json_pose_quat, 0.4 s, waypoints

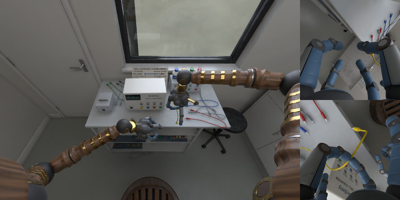R 606 -181 1050, 0 -1 -100, -14 99 -1, 0, tips 0 -9 163, 115 0 177, 0 9 163, -115 0 177. L 510 -38 932, 28 -66 -70, 96 13 26, 57, tips 0 38 179, 38 0 179, 0 -38 179, -38 0 179. Base. Head 0 50. Camera 114 0 1741, 64 0 -77, 0 -100 0
{"right": {"position": [0.606, -0.181, 1.050], "rotation": [0.002, 0.072, -0.997, 0.003], "gripper": 0.000, "thumb": [0.000, -0.009, 0.163], "index": [0.115, 0.000, 0.177], "middle": [0.000, 0.009, 0.163], "ring": [-0.115, 0.000, 0.177]}, "left": {"position": [0.510, -0.038, 0.932], "rotation": [0.358, 0.641, 0.662, -0.152], "gripper": 0.057, "thumb": [0.000, 0.038, 0.179], "index": [0.038, 0.000, 0.179], "middle": [0.000, -0.038, 0.179], "ring": [-0.038, 0.000, 0.179]}, "base": [0.000, 0.000, 0.000], "head": [0.001, 0.874]}

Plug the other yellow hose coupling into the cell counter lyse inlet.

{"right": {"position": [0.606, -0.182, 1.050], "thumb": [0.000, 0.000, 0.155], "index": [0.116, 0.000, 0.177], "middle": [0.000, -0.006, 0.151]}, "left": {"position": [0.512, -0.180, 0.913], "rotation": [0.292, 0.584, 0.731, -0.200], "thumb": [0.000, 0.039, 0.179], "index": [0.037, 0.000, 0.179], "middle": [0.001, -0.039, 0.179], "ring": [-0.037, 0.000, 0.179]}}
